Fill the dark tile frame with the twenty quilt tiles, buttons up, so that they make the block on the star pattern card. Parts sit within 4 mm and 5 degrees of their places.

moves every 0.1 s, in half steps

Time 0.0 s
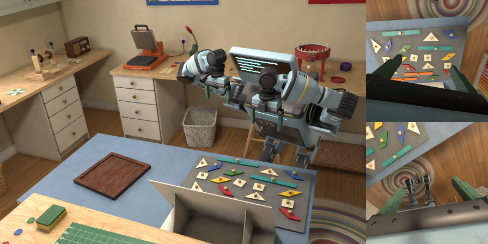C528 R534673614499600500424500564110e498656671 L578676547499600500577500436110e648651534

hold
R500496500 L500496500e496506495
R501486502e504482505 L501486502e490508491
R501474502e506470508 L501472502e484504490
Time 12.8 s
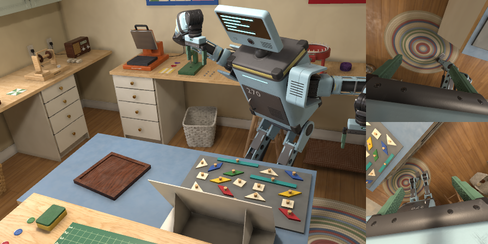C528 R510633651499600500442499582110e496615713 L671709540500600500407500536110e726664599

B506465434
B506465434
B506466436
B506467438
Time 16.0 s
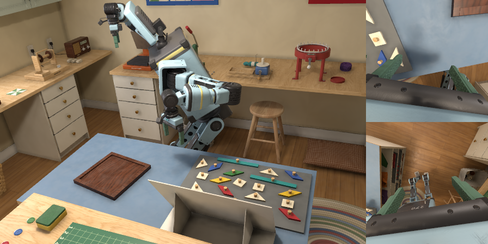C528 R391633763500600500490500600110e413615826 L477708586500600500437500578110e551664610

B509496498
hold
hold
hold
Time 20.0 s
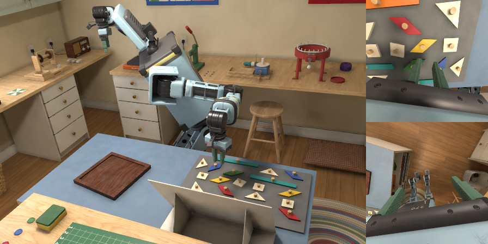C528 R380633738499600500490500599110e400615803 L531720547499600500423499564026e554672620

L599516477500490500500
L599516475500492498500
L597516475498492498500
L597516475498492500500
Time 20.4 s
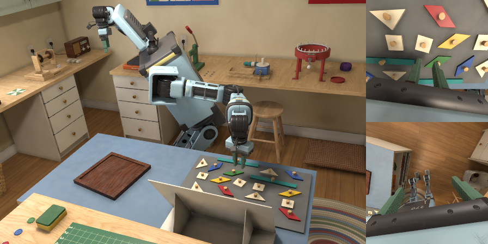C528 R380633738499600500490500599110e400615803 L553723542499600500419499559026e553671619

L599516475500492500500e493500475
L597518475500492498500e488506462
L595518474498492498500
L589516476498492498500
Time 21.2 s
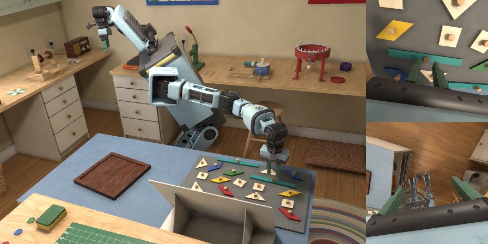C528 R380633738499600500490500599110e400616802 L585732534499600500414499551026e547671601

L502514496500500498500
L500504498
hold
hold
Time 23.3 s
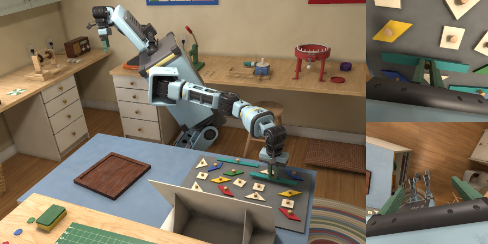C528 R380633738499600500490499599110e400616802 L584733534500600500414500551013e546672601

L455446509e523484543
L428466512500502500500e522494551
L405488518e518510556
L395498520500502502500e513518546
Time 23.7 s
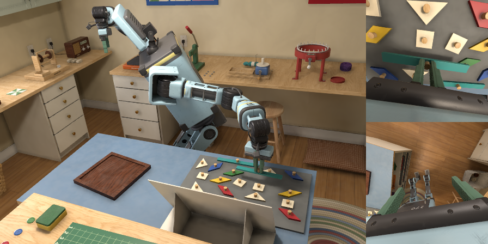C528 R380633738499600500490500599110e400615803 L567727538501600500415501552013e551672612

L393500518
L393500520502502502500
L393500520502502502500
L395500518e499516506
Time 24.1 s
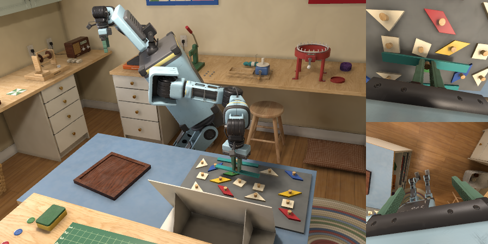C528 R380633738499600500490499599110e400616802 L544726542500600500415500553013e553673618

L395500518502502502500e496518498
L395500518e497514492
L395500518500502502500
L393498518500502502500
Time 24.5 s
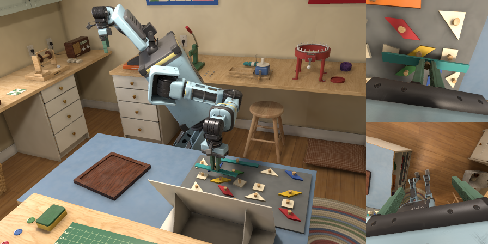C528 R380633738499600500490499599110e400615803 L521726546500600500416500554013e552677617

L395498518
L395500518502502500500
L395498518e481518456
L395498520500502500500
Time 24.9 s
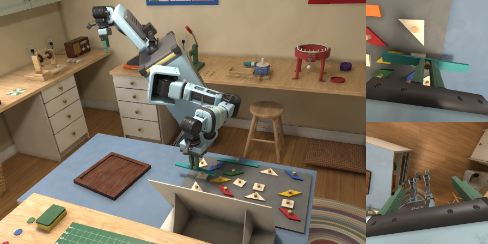C528 R380633738499600500490499599110e400615803 L498725550500600500417500555013e549679609

L397498521500502502500
L399498525500502502500
L398498527500502500500
L400500529500502500500
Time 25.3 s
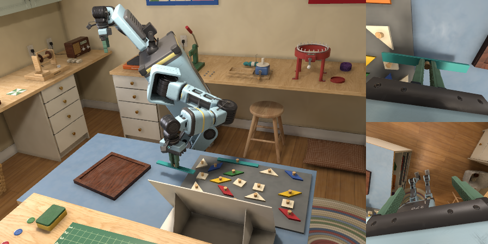C528 R380633738499600500490499599110e400615803 L475725556500600500417500556013e542681596

L398498531
L399498535502502502500
L401498537
L403498541500502500500
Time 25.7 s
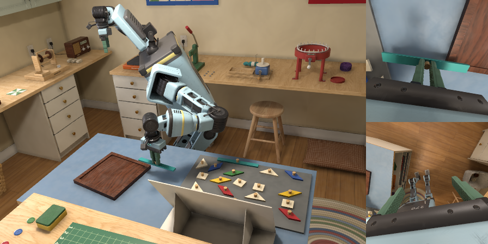C528 R380633738499600500490499599110e400615803 L453725563500600500418500557013e530682581

L404498546500502500500
L408498550
L411498555502502502500
L413498561
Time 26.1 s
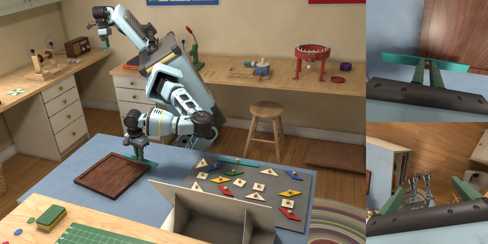C528 R380633738499600500490499599110e400615803 L433724575500600500419500559013e511679566

L413498561500502500500
L415498559500504500500
L423502556
L441518544
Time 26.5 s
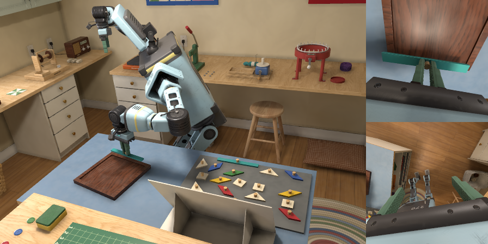C528 R380633738499600500490499599110e400615803 L415724588500600500420500560013e487668556

L461534528
L480538514
L494532503
L502518500
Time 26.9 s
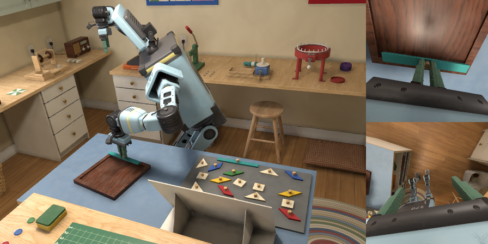C528 R380633738499600500490499599110e400615803 L411731590500600500420500560013e478664555

hold
L500500500
hold
hold
L500504498
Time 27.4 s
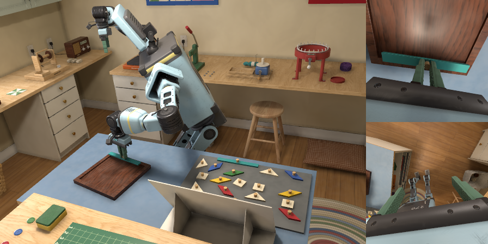C528 R380633738499600500490500599110e400615803 L411732590499600500420500560013e479664555

L500508496
L500508496
L500508498
L500512500
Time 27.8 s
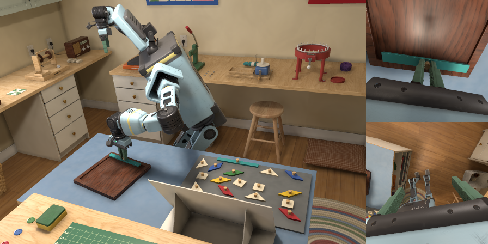C528 R380633738499600500490500599110e400615803 L411734590499600500420500560013e479664555

L500514500
L500510504
L499506508
L499504506
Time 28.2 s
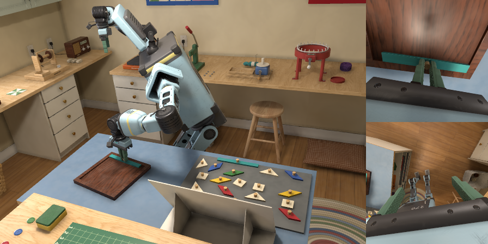C528 R380633738499600500490500599110e400615803 L411736591499600500420500560013e477663555

L500502502500500500510
L500502500500500500508
hold
hold
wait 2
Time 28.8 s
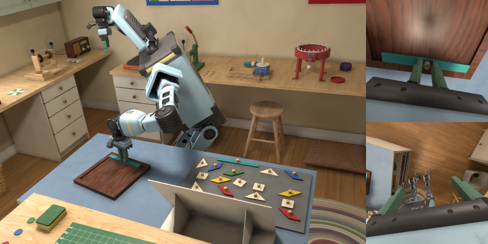C528 R380633738499600500490500599110e400615803 L411737591499600500420500560021e477663554

L500480500
L504464496500498500500
L522460480500494500500
L544466463500490500505e575532512
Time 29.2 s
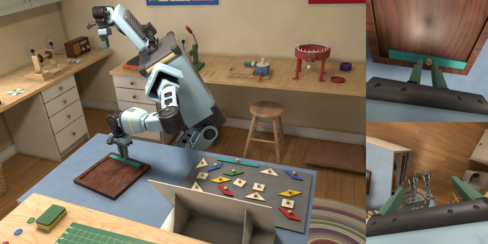C528 R380633738499600500490500599110e400615803 L413730589499600500419500558021e482666555

L562480447500488500500e598540523
L574494436500488498500
L576500432500488500500
L578502432500486500500
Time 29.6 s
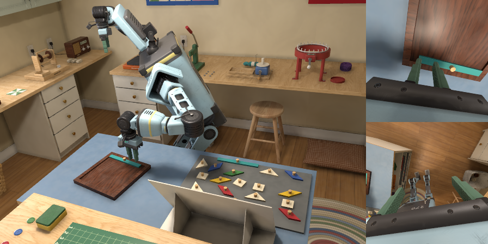C528 R380633738499600500490500599110e400615803 L429728576499600501414499550026e505676562

L576502434498486500500
L576502432498486498500
L578502432500486498500
L576500432500488500500e557504545
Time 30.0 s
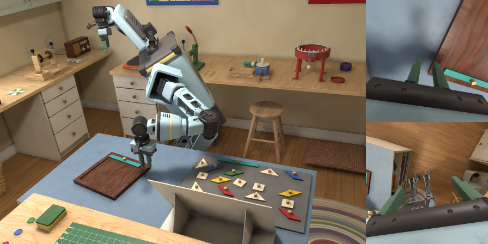C528 R380633738499600500490500599110e400615803 L445728561499600501409499541026e521681574

L578500430498486500500
L578500432498486498500
L578502432498486498500
L578502432498486500500
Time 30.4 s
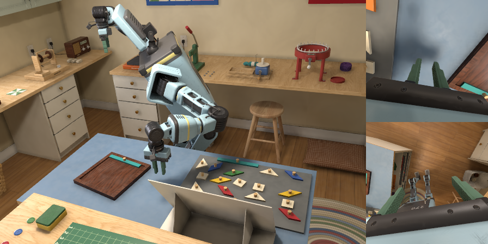C528 R380633738499600500490500599110e400615803 L463728546500600500405500531026e531682582

L578500432500486500500
L578500432500488500500
L576500432498488500500
L578500432498486498500
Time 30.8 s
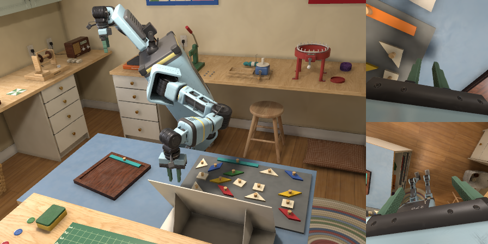C528 R380633738499600500490500599110e400615803 L480729531499600500402499522026e535681586

L576500432498486498500
L576502432498486500500
L574500436500486500500
L571502438500488500500
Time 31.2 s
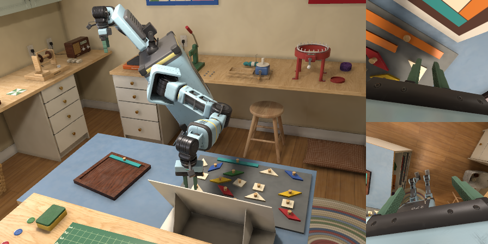C528 R380633738499600500490500599110e400615803 L498729516499600501401499511026e534678584

L558504446498490500500
L547510457498490498500
L527516475
L511520487498498500500
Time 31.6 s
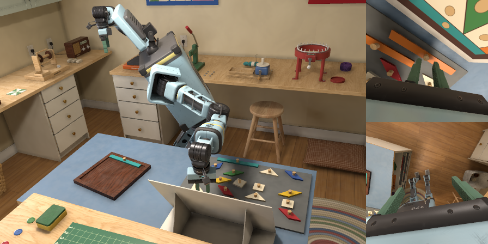C528 R380633738499600500490500599110e400615803 L508731507500600501400500504026e531677581

L503514494
hold
hold
hold
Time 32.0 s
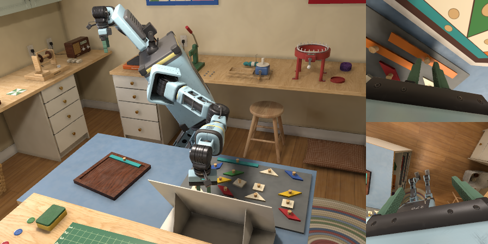C528 R380633738499600500490500599110e400615803 L508733507499600500400499504026e531678581

L500510500
L500520500
L500522500
L500520500
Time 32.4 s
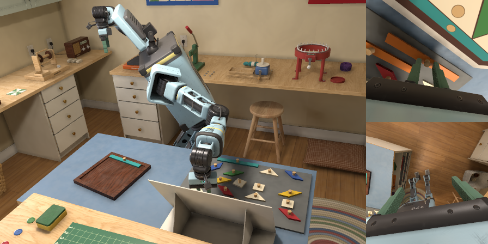C528 R380633738499600500490500599110e400615803 L508736507499600500400499504026e531679581

L500516500
L500508500
hold
hold
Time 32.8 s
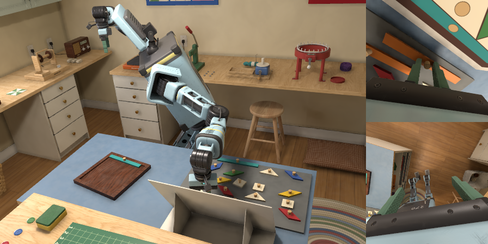C528 R380633738499600500490500599110e400615803 L508738507499600500400499504026e530680581

L500500500500500500474
hold
hold
hold
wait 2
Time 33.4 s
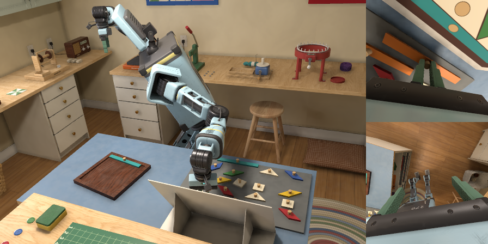C528 R380633738499600500490500599110e400615803 L508738507499600500400499504013e530680581

L500482500
L496460502500502500500
L481448512500514500500
L461446526500524500500
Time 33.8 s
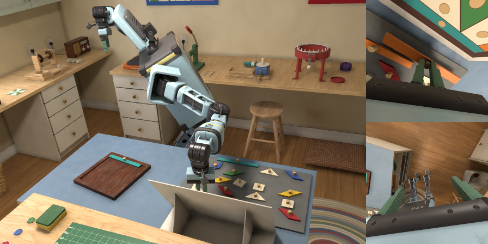C528 R380633738499600500490499599110e400615803 L505730508499600499401499511013e532677581

L439464541500530498500e509498509
L420488551502534500500
L411500556502534500500
L409500558502534500500
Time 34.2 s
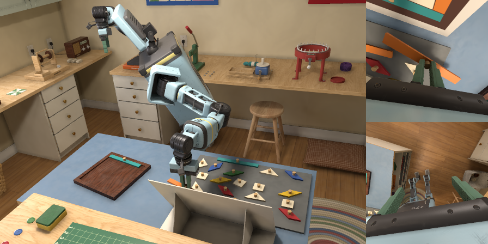C528 R380633738499600500490499599110e400615802 L488726520500600499406500535013e533677583

L409500558502534500500
L409500558502536500500
L409498558502536502500
L411498556502534502500
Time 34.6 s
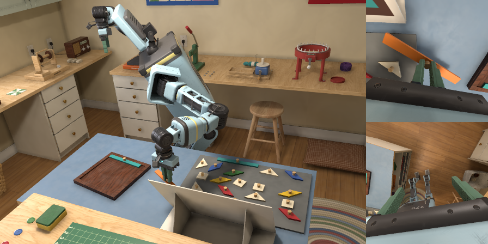C528 R380633738499600500490499599110e400615802 L468726532500600500419500559013e530677580

L409500554500534500500
L410500552500534500500
L408498552502534500500
L408498552502534500500
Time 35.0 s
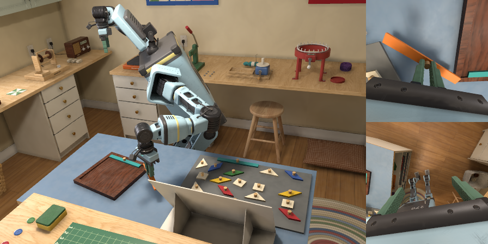C528 R380633738499600500490499599110e400615802 L448726544500600500438500578013e521676572

L408500552502534502500
L406500550500534502500
L408498548500534500500
L408498548502534500500
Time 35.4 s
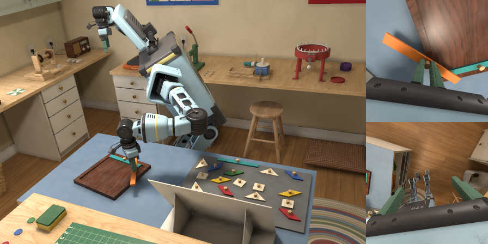C528 R380633738499600500490499599110e400615802 L427725555500600500460500592013e506673562

L406498546502534502500
L407498544500534502500
L404498546500534500500
L404498546500534500500
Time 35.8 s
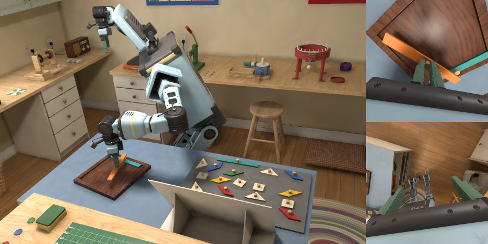C528 R380633738499600500490499599110e400615802 L406725565500600500486500599013e485665555

L405498544502534500500
L405498544502534502500
L409500542500532502500
Re500500500 L413504541500530502500e402476515
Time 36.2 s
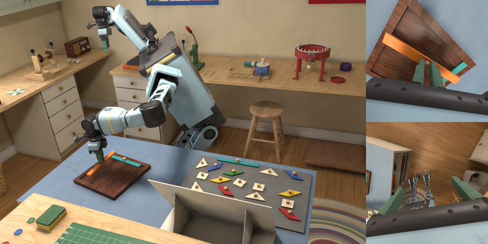C528 R380633738499600500490499599110e400615802 L385725575500600500511500599013e461656555

L434520531500524500500
L457536521500516500500
L481536510500508502500
L496530502
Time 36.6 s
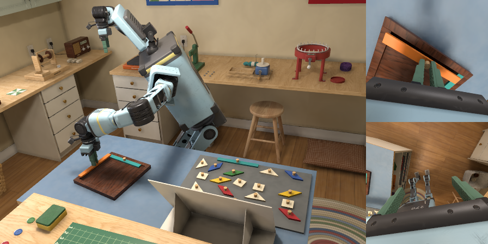C528 R380633738499600500490499599110e400615802 L377732579500600500521500598013e448655558

L502518498
L500504500
hold
hold
L500500500498500502500
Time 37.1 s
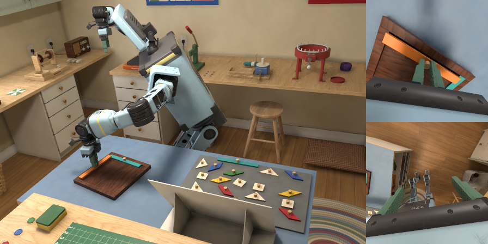C528 R380633738499600500490500599110e400615803 L377733579500600500521500598013e448655558

L500502500498498504500
L502506500496498504500
L502508500496500502500
L500506504
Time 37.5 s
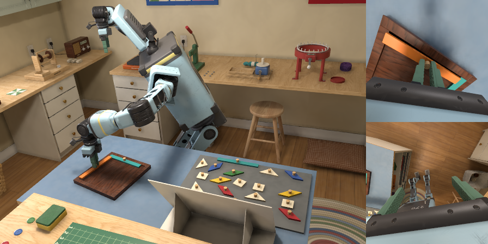C528 R380633738499600500490500599110e400615803 L378734579498600497521503598013e448655558

L497504506
L498508504502500498500
L500510500504500496500
L500508500504500498500
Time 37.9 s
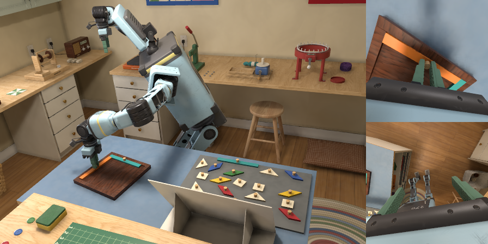C528 R380633738499600500490500599110e400615803 L377736579499600499521502598013e447655559

L500504500502500498510e496492502
L500500500502500500508
hold
L500500500500500500500
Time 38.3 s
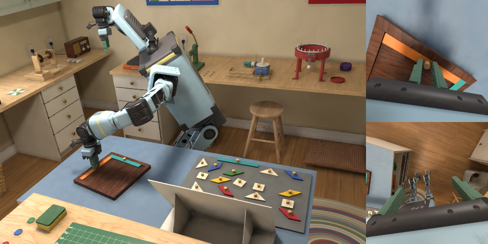C528 R380633738499600500490499599110e400615803 L377736579499600500521500598021e447655559

hold
hold
L500482500
L506464499
L531460491500496500500
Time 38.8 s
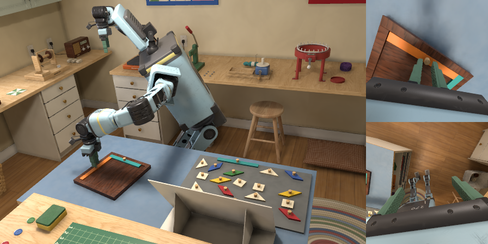C528 R380633738499600500490500599110e400615803 L378731579499600500520500598021e448654558

L562468485500492500505
L585482481500488500500
L597494477500488498500
L601500475500488498500
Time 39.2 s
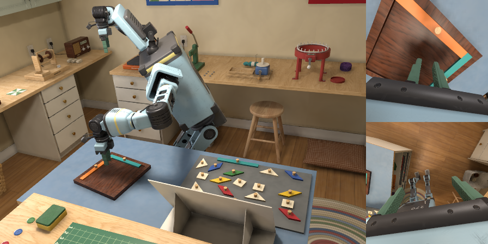C528 R380633738499600500490500599110e400615803 L398728575499600500512500599026e468658554

L601502477500488500500
L601502477500488500500
L603502475500488498500e612552527
L601500477500488498500e609538534
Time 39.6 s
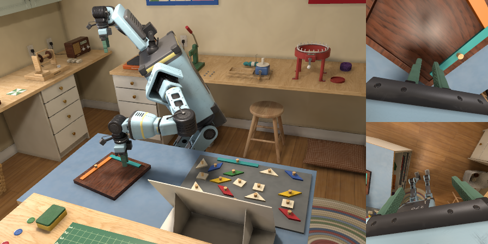C528 R380633738499600500490500599110e400615803 L420728570499600500503500600026e494670558

L601500479500488498500e608538544
L603500479500488498500e605536554
L601500483500490498500
L602502485500490498500
